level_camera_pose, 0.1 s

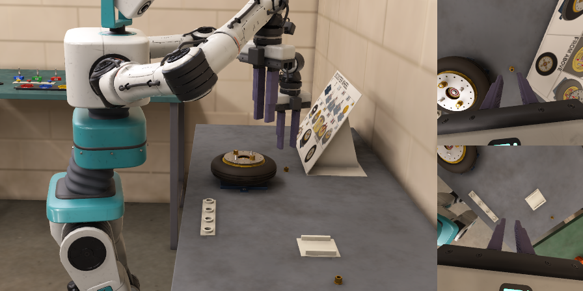R 113 334 1303, 0 100 0, 67 0 -75, 24. L 227 543 1755, 0 100 0, 90 0 43, 36. Base. Camera 1486, 1 30 95, 100 -2 0
R528584576500600500567500425024 L557636689500600500590500543036 B500500500

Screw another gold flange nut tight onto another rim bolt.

L558646690500600501587500549036
